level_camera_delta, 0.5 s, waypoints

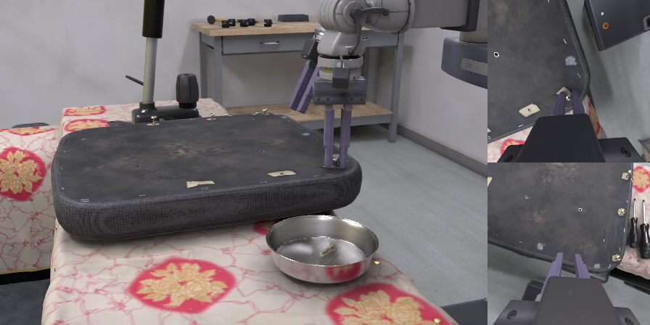R 114 266 1157, -42 88 -22, -47 0 88, 22. L 150 294 874, 0 100 0, 100 0 -5, 12. Camera 378, 0 32 95, 100 1 0

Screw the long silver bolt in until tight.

R500500500 L500500500500606500498
